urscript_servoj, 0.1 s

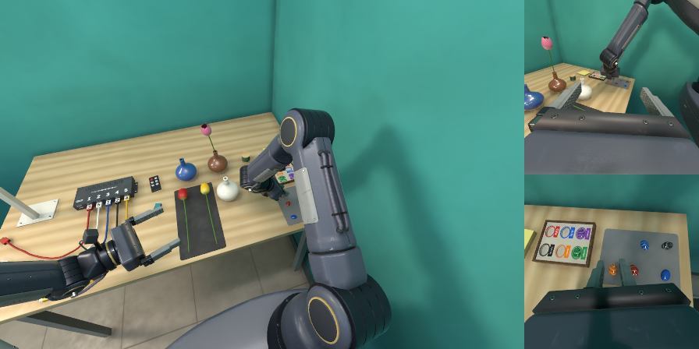R joints 0 60 -2 93 100 -59 146, 516 -324 39, 8 -65 -76, -99 -12 -1, 27. L joints 24 39 1 121 75 69 16, 414 93 220, 25 -96 -9, -97 -25 0, 110. Torso joints 505. Camera 45 -30 775, 60 -25 -76, -39 -92 0
servoj([0.0076, 1.0455, -0.0417, 1.6172, 1.7397, -1.0331, 2.5516]) # right
rq_move(193) # right
servoj([0.4111, 0.6892, 0.0158, 2.1041, 1.3021, 1.1969, 0.2740]) # left
rq_move(0) # left
set_torso([0.505])

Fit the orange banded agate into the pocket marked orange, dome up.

servoj([0.0142, 1.0838, -0.0489, 1.5967, 1.7318, -1.0238, 2.5731]) # right
rq_move(207) # right
